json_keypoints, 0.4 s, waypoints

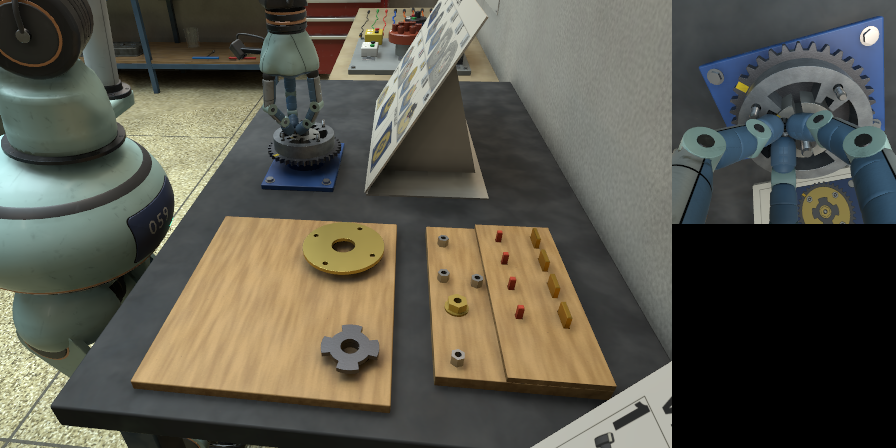R 284 110 945, -1 0 -100, 71 70 -1, 5, tips 0 -9 147, 10 5 147, -9 5 146. Base. Camera 443 -610 1246, -11 82 -57, 99 11 -3
{"arm": {"points": [285.2, 110.4, 1064.6, 275.5, 101.5, 944.7, 293.0, 118.8, 944.5], "thumb": [0.0, -9.2, 146.8], "index": [9.6, 5.2, 146.5], "middle": [-9.5, 5.1, 146.3]}, "base": [0.0, 0.0, 0.000]}

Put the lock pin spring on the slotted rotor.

{"arm": {"points": [286.7, 109.0, 1059.4, 279.5, 101.0, 939.5, 292.2, 116.4, 939.3], "thumb": [0.0, -7.6, 146.2], "index": [6.9, 4.6, 146.0], "middle": [-7.1, 4.1, 145.5]}, "base": [0.1, 0.0, 0.000]}
